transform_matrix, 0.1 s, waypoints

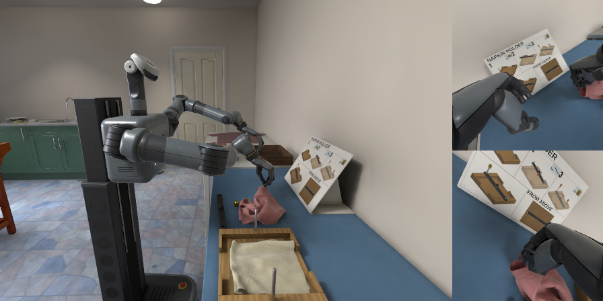R 581 115 92, 0 0 -100, 100 -9 0, 0, tips 16 46 120, 24 56 124, 6 55 124, -13 50 121. L 538 324 205, 6 -30 -95, -99 13 -11, 41, tips 17 -18 124, 26 -75 124, 6 -75 124, -15 -76 121. Base. Camera 460 -875 502, -6 97 -25, 100 6 0
right matrix: 0.094 0.996 0.002 0.581 0.996 -0.094 -0.001 0.115 -0.001 0.002 -1.000 0.092; gripper: 0.000; thumb: 0.016 0.046 0.120; index: 0.024 0.056 0.124; middle: 0.006 0.055 0.124; ring: -0.013 0.050 0.121
left matrix: -0.156 -0.986 0.065 0.538 -0.944 0.129 -0.304 0.324 0.291 -0.108 -0.950 0.205; gripper: 0.041; thumb: 0.017 -0.018 0.124; index: 0.026 -0.075 0.124; middle: 0.006 -0.075 0.124; ring: -0.015 -0.076 0.121
base: 0.000 0.000 0.000

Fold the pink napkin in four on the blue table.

right matrix: 0.086 0.996 0.006 0.600 0.996 -0.086 -0.002 0.091 -0.001 0.006 -1.000 0.141; thumb: 0.021 0.067 0.110; index: 0.023 0.038 0.117; middle: 0.006 0.048 0.120
left matrix: -0.156 -0.985 0.067 0.540 -0.945 0.129 -0.302 0.317 0.289 -0.110 -0.951 0.212; gripper: 0.044; thumb: 0.017 -0.018 0.123; index: 0.026 -0.077 0.124; middle: 0.006 -0.077 0.124; ring: -0.015 -0.078 0.121
base: 0.000 0.000 -0.001
